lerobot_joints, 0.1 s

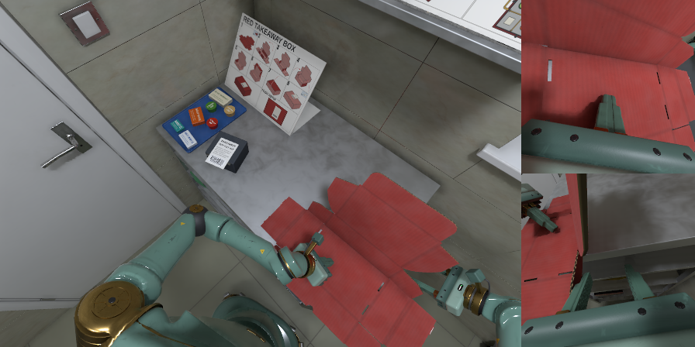R joints 43 55 -31 77 139 -91 129, 530 -323 889, 17 78 -61, 98 -21 0, 55. L joints 60 16 -81 114 48 -82 92, 428 -96 868, 45 -53 -72, -50 -82 29, 0. Torso joints 289. Base. Camera 253 7 1670, 38 26 -89, 51 -86 -4
{"right_j1.pos": 43.3, "right_j2.pos": 54.9, "right_j3.pos": -30.8, "right_j4.pos": 76.7, "right_j5.pos": 138.7, "right_j6.pos": -91.4, "right_j7.pos": 129.0, "right_grip.pos": 50, "left_j1.pos": 59.9, "left_j2.pos": 15.8, "left_j3.pos": -81.0, "left_j4.pos": 114.2, "left_j5.pos": 47.7, "left_j6.pos": -81.8, "left_j7.pos": 92.4, "left_grip.pos": 0, "t1.pos": 289.4, "forward.pos": 0.0, "left.pos": 0.0, "turn_left.pos": 0.0}

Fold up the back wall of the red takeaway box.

{"right_j1.pos": 41.3, "right_j2.pos": 56.9, "right_j3.pos": -28.2, "right_j4.pos": 75.5, "right_j5.pos": 137.8, "right_j6.pos": -92.5, "right_j7.pos": 128.8, "right_grip.pos": 50, "left_j1.pos": 59.7, "left_j2.pos": 15.4, "left_j3.pos": -81.5, "left_j4.pos": 112.9, "left_j5.pos": 47.9, "left_j6.pos": -81.0, "left_j7.pos": 91.8, "left_grip.pos": 0, "t1.pos": 289.2, "forward.pos": 0.0, "left.pos": -0.2, "turn_left.pos": 0.0}
